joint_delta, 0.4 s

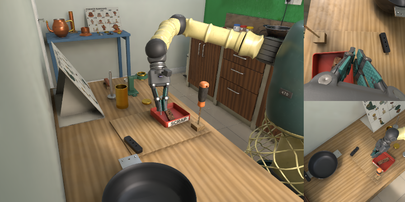R joints 107 51 76 108 113 60 -26, 740 -122 97, 10 48 -87, 98 -22 -1, 8. Torso joints 479. Base. Camera 1088 575 531, -36 -81 -46, -92 40 0

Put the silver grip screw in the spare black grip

R473422514396508498474492 B500500500
